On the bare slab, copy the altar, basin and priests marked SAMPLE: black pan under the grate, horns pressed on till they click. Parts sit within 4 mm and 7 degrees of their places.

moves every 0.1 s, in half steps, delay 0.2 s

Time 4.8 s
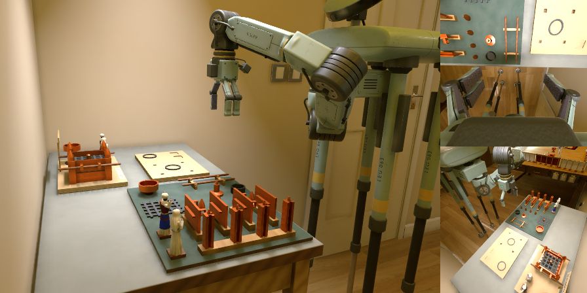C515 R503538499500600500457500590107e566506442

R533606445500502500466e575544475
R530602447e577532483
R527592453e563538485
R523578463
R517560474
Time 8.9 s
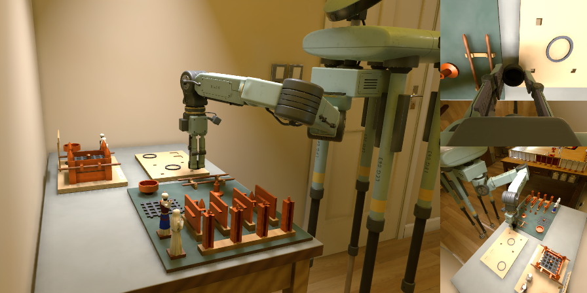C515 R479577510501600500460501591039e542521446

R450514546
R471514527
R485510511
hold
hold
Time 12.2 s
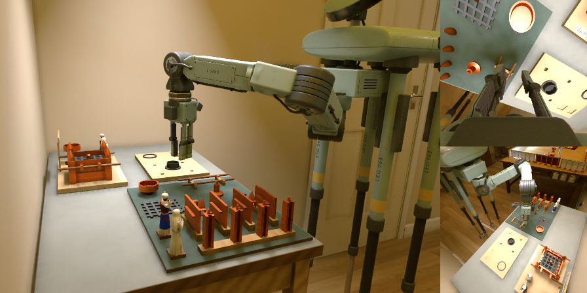C515 R473564485500600500419500559032e550514444

R533494374499454499500
R532492375499454499500
R532492372499454499500
R532492375499456499500
R532494378497456500500
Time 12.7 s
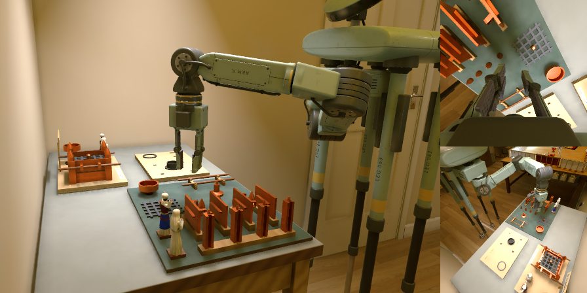C515 R482562451500600501402500520032e569514437

R532494375499456501500
R532494372499456501500
R530496382499458499500
R528500392499460499500
R520504416497470500500
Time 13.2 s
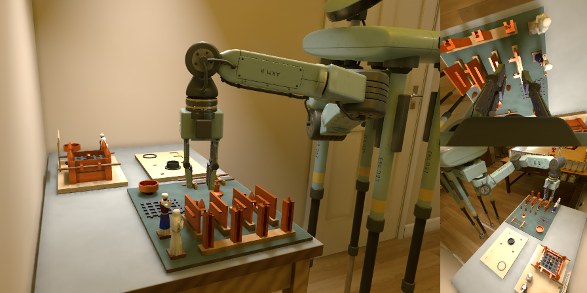C515 R491560417500600501402500479032e578515436

R513508444497480500500
R507508469497488500500
R502506487
hold
hold
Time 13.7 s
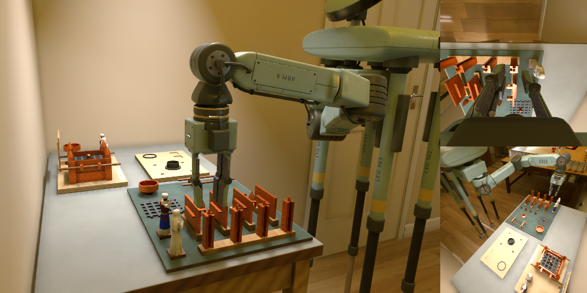C515 R496561400500600500409500458032e577516435

hold
R499512501
R499526501501502501500
R500540503e509512495
R500544503
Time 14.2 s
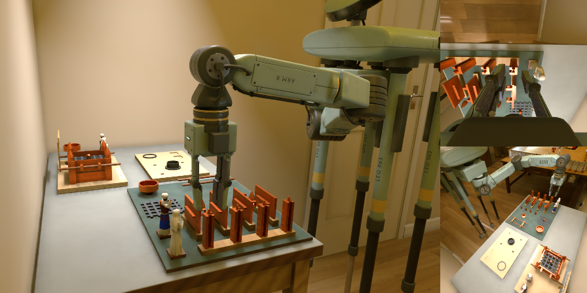C515 R496563400500600500409500458032e577517435

R500534500
R500522500
R500510500
hold
hold
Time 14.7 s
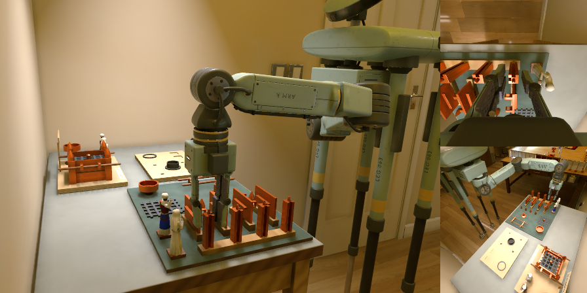C515 R496572400500600500409500459032e579520434

R500500500500500500477
hold
hold
hold
hold
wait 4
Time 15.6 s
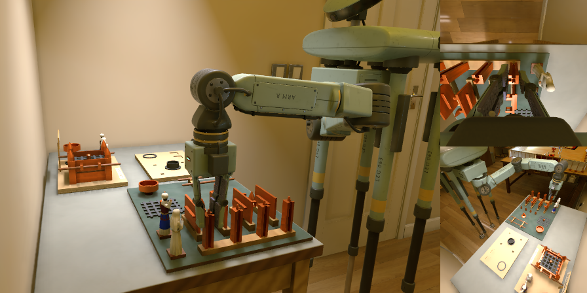C515 R496572400500600500409500459018e579520434

hold
hold
hold
hold
hold
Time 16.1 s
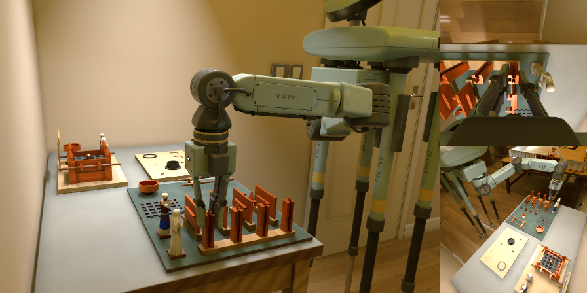C515 R496572400500600500409500459017e579520434

R500484500
R500468500
R500454500
R498446504
R492434521
R484426542
